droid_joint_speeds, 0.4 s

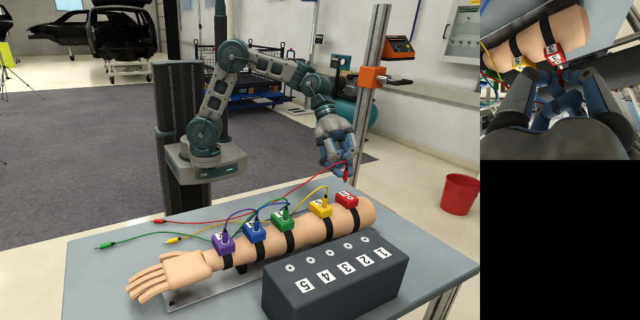R joints 7 -65 15 100 46 33 -1, 632 237 194, 67 -6 -74, 69 41 60, 0, tips 0 -16 156, 19 0 159, 0 -16 128, 24 0 97. Torso joints 530. Base. Camera 1150 -339 552, -81 40 -42, 44 90 1

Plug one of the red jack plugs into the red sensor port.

[0.01, 0.13, 0.16, -0.10, -0.07, -0.15, -0.10, 1.00, 0.000, 0.000, 0.000, 0.000, 0.000, 0.000, 0.000, 0.000, 0.000, 0.000, 0.000, 0.000, 0.000, 0.000, 0.000, 0.000]
